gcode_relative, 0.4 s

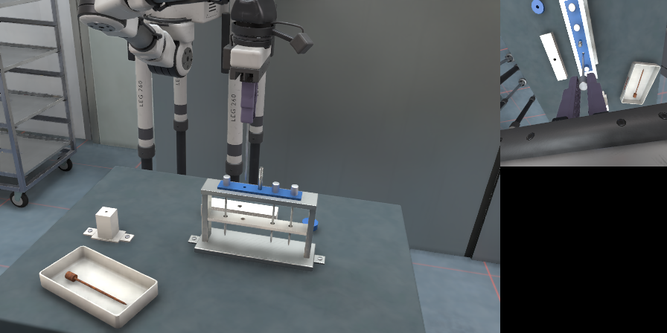R 662 354 286, 1 -1 -100, 99 10 0, 11. Base. Camera 1385 561 562, -86 -24 -45, -29 96 5

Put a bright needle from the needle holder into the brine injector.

G91 G1 X0.4 Y0.2 Z-5.1 A0.0 B0.0 C0.0 S0.4
